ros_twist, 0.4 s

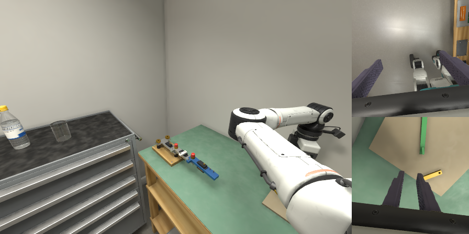R 187 -716 103, 1 1 -100, -45 90 0, 28. L 409 163 319, 0 0 -100, 0 -100 0, 128. Base. Head -40 25. Camera 141 -59 561, 70 -58 -42, -64 -77 0

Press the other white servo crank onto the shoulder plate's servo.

right_twist: {linear: {x: -0.114, y: -0.076, z: -0.018}, angular: {x: 0.00, y: 0.01, z: -1.29}}
right_gripper: {position: 0.028}
left_twist: {linear: {x: 0.000, y: 0.000, z: 0.000}, angular: {x: 0.00, y: 0.00, z: 0.00}}
left_gripper: {position: 0.128}
cmd_vel: {linear: {x: 0.000, y: 0.000}, angular: {z: 0.000}}
head: {pan: 0.00, tilt: 0.00}
